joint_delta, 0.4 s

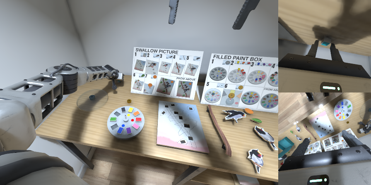R joints 147 -4 -121 60 -26 98 -129, 402 29 475, 0 0 -100, 0 100 0, 110. L joints 70 39 -97 37 -104 26 -152, 673 465 25, 64 18 -74, -27 96 0, 40. Torso joints 429. Base. Head 25 42. Camera 116 35 509, 67 32 -67, 42 -91 0

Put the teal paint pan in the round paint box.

L500498502495505500492460 B500500500
